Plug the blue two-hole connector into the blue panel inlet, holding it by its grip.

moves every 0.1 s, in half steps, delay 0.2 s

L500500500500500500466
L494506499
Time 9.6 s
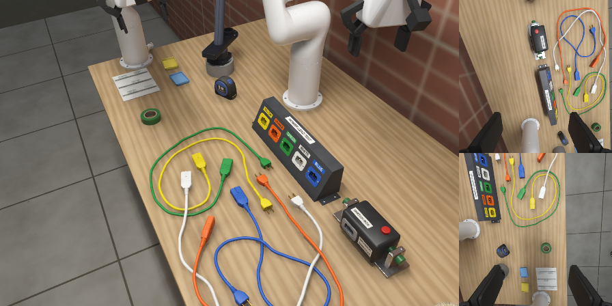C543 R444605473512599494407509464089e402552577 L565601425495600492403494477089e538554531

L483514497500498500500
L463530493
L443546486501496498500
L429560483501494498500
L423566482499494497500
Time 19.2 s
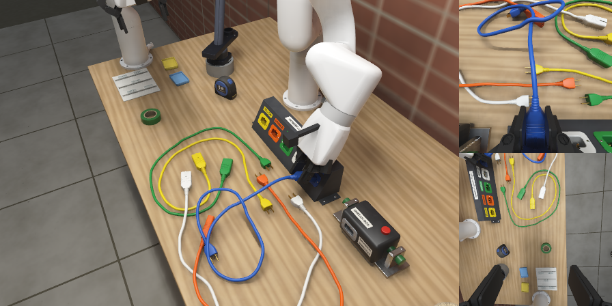C543 R444605473512599494407510464089e402552577 L533675415456587479457500590027e544553503

hold
L502500501
hold
L505502503
L510504506
L516508509
L520508509501498498500
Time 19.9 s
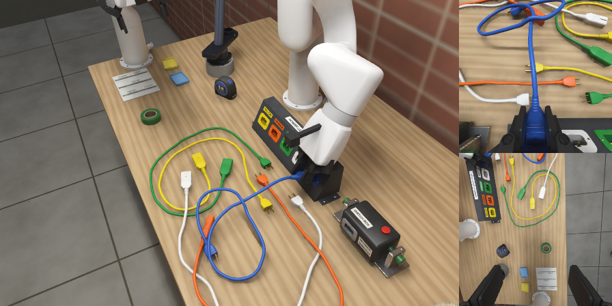C543 R444605473512599494407510464089e402552577 L533676416456587479457500590027e544553503

L522510510
L520508509502498497500
L522510510
L524510511
L525512512
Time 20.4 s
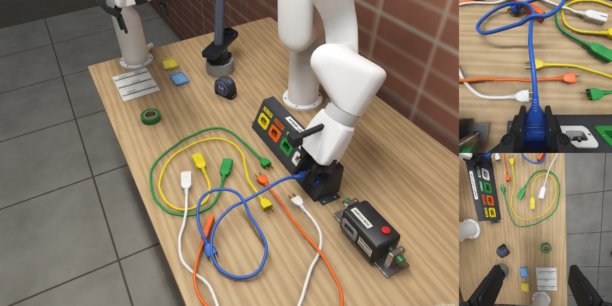C543 R444605473512599494407510464089e402552577 L535677416456587479457500590027e545553503

L527512513
L527512513
hold
L517506507
L507502504501498498500
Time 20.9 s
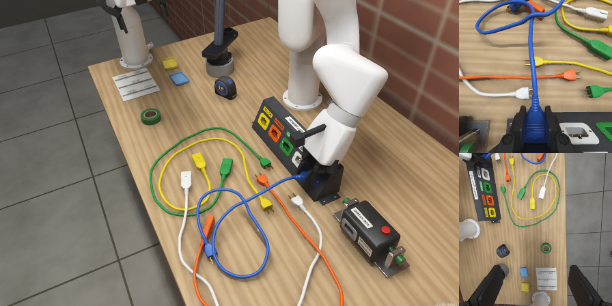C543 R444605473512599494407510464089e402552577 L536677417456587478457500590027e546553503

L502498501501500498500
L497496498
L495496497500500500500
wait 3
L495496497500500500533
hold
hold
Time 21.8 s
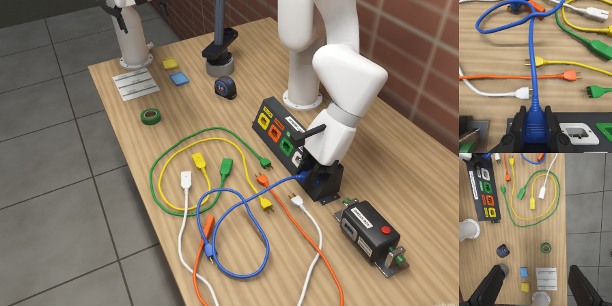C543 R444605473512599494407510464089e402552577 L536677417456587478456500590027e546553503

hold
hold
hold
hold
hold
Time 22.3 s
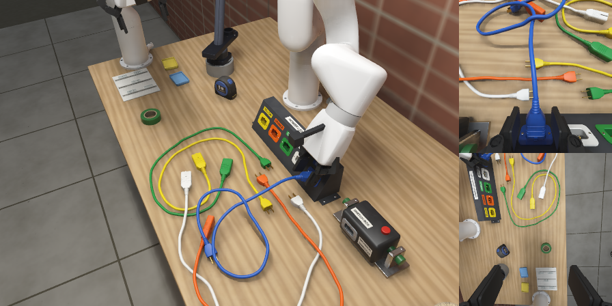C543 R444605473512599494407510464089e402552577 L536677417456587478456500590055e545553503

hold
hold
L502494501
L503482502
L505462503
L505440503
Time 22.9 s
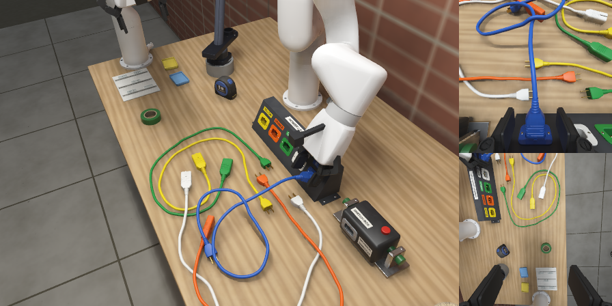C543 R444605473512599494407510464089e402552577 L536676417456587478456500590060e543553504

L500422500
L493412496e417516554
L483416493e434518543
L479426488e454514532
L478444490
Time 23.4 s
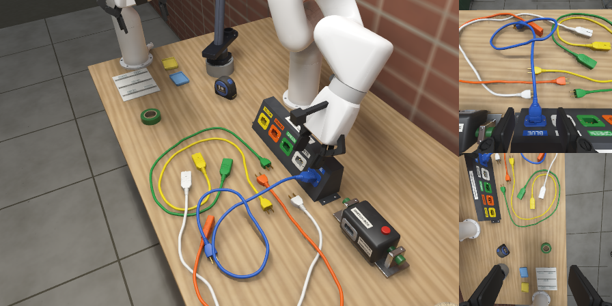C543 R444605473512599494407510464089e402552577 L535656416457587478456501590060e524555516

L480462491
L490478494
hold
hold
hold
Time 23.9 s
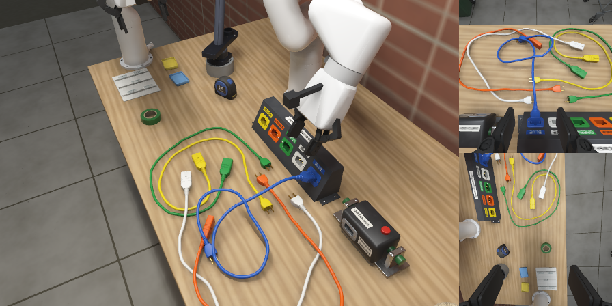C543 R444605473512599494407510464089e402552577 L531649415456587478456500590060e521557520

L500500500
hold
hold
hold
hold
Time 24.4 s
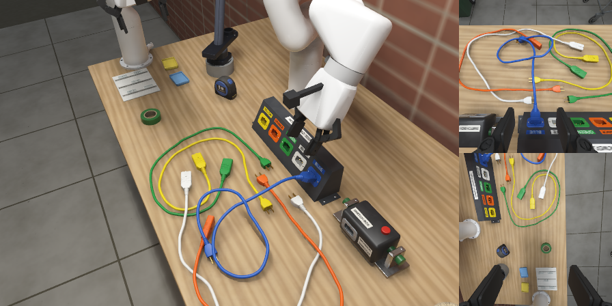C543 R444605473512599494407510464089e402552577 L531649415456587478456500590060e521557520

hold
hold
hold
hold
hold
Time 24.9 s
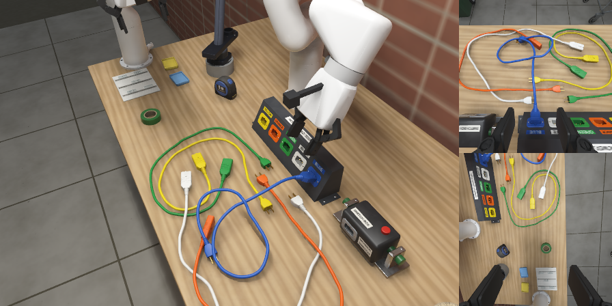C543 R444605473512599494407510464089e402552577 L531649415456587478456500590060e521557520

done
